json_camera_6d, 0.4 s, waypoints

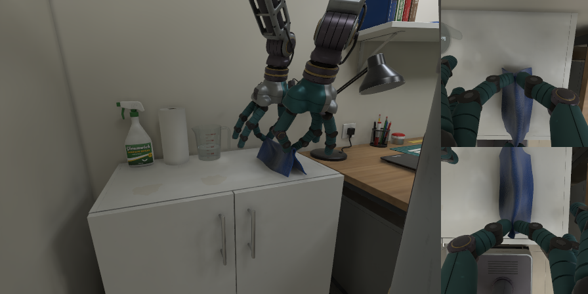R 248 -4 721, -8 79 61, 97 -9 24, 2, tips 0 -20 231, 37 121 234, 0 10 230, -37 123 233. L 193 -50 889, -3 85 52, 96 -12 24, 1, tips 0 17 231, 37 -124 232, 0 -12 233, -37 -126 231. Camera 1106, -4 -96 -27
{"right": {"position": [0.248, -0.004, 0.721], "rotation": [-0.245, -0.611, 0.753, 0.966, -0.087, 0.243], "gripper": 0.002, "thumb": [0.000, -0.020, 0.231], "index": [0.037, 0.121, 0.234], "middle": [0.000, 0.010, 0.230], "ring": [-0.037, 0.123, 0.233]}, "left": {"position": [0.193, -0.050, 0.889], "rotation": [-0.264, -0.510, 0.818, 0.964, -0.115, 0.239], "gripper": 0.001, "thumb": [0.000, 0.017, 0.231], "index": [0.037, -0.124, 0.232], "middle": [0.000, -0.012, 0.233], "ring": [-0.037, -0.126, 0.231]}}

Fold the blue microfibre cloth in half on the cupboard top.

{"right": {"position": [0.219, -0.027, 0.707], "rotation": [-0.247, -0.608, 0.755, 0.966, -0.093, 0.241], "gripper": 0.000, "thumb": [0.000, 0.003, 0.221], "index": [0.037, 0.123, 0.233], "middle": [0.000, -0.018, 0.217], "ring": [-0.037, 0.124, 0.232]}, "left": {"position": [0.164, -0.072, 0.876], "rotation": [-0.265, -0.503, 0.823, 0.964, -0.115, 0.240], "gripper": 0.000, "thumb": [0.000, -0.007, 0.219], "index": [0.037, -0.124, 0.232], "middle": [0.000, 0.023, 0.214], "ring": [-0.037, -0.124, 0.233]}}
